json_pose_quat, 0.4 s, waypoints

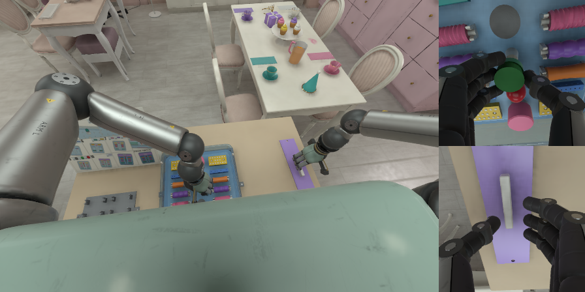R 348 -437 74, 0 1 -100, -4 100 1, 28, tips 0 -24 145, 23 22 146, 0 22 146, -23 22 147. L 284 53 107, -1 0 -100, 21 98 0, 28, tips 0 21 144, 23 -16 145, 0 -25 147, -23 -16 145. Base. Camera 118 -11 779, 46 -6 -88, -12 -99 0
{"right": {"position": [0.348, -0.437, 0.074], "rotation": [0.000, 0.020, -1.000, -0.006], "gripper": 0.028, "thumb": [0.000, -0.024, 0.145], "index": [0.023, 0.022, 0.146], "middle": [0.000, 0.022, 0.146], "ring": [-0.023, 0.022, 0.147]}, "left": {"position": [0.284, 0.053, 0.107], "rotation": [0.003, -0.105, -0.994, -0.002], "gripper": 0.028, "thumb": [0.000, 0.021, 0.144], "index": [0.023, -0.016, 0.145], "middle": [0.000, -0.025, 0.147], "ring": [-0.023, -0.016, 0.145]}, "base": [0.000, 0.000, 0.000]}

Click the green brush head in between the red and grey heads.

{"right": {"position": [0.349, -0.443, 0.062], "rotation": [-0.002, 0.020, -1.000, -0.005], "thumb": [0.000, -0.024, 0.144], "index": [0.023, 0.022, 0.147]}, "left": {"position": [0.284, 0.053, 0.106], "rotation": [0.003, -0.105, -0.994, 0.000], "gripper": 0.014, "thumb": [0.000, 0.014, 0.142], "middle": [0.000, -0.014, 0.144], "ring": [-0.023, -0.017, 0.145]}}
